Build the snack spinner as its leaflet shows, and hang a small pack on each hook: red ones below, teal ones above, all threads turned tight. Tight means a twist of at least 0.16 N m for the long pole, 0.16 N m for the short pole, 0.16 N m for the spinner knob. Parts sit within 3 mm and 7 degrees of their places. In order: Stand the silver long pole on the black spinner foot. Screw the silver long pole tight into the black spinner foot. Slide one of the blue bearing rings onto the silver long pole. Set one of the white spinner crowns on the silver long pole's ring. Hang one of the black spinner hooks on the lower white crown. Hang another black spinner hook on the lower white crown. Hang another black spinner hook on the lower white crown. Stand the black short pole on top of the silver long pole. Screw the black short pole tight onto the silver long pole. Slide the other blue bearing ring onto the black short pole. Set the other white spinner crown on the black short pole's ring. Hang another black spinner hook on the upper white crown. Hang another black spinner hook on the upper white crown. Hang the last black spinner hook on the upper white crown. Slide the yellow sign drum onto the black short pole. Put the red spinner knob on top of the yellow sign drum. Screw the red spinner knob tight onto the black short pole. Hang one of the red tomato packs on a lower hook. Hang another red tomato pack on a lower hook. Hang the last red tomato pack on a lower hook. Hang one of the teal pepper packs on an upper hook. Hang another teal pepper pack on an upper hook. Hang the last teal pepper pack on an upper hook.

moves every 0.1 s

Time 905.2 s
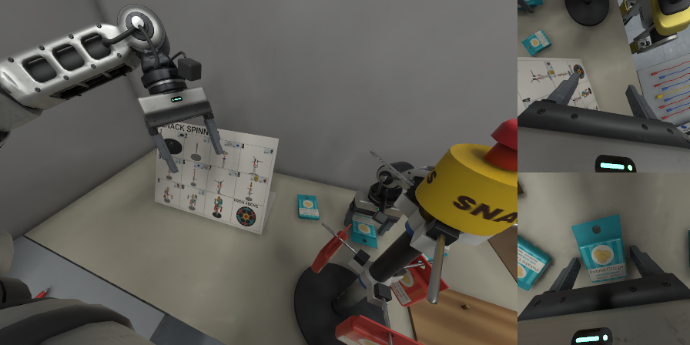C540 R580625327499600495406501534090e598536268 L466553320527591467423500436086e393525302 E520540

R500501500
R500500500500500500460
R500500500500500500460
R500500500500500500460
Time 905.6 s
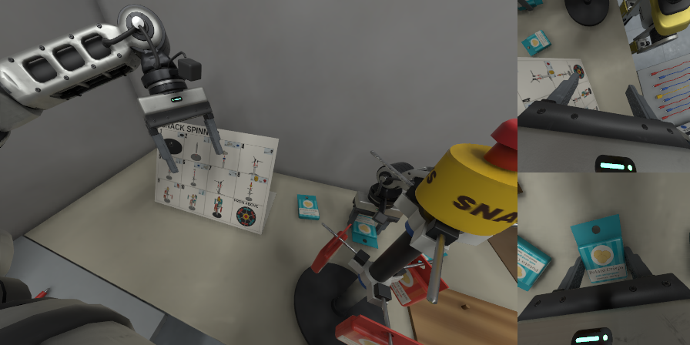C540 R580625327499600495406501534069e598536268 L466553320527591467423500436086e393525302 E520540

R500500500500500500490
R500500500500500500490
R500500500500500500490
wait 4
R500494500500501500500
R501487497498502501500
R504477484491509505500
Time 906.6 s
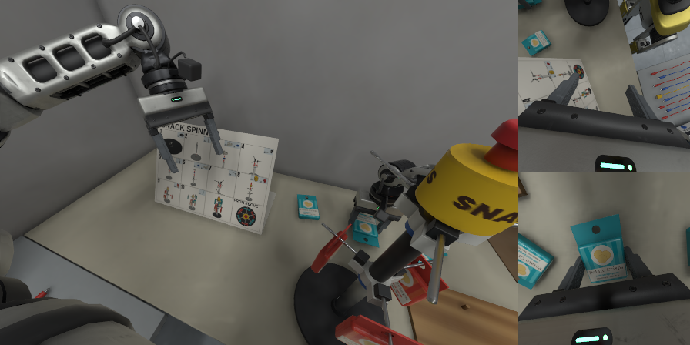C540 R581622326498600494406500535069e598535267 L466553320527591467423500436086e393525302 E520540

R507468469483518509500
R509462461478524513500
R509459457476526516500
R506457456477527519500e522493473
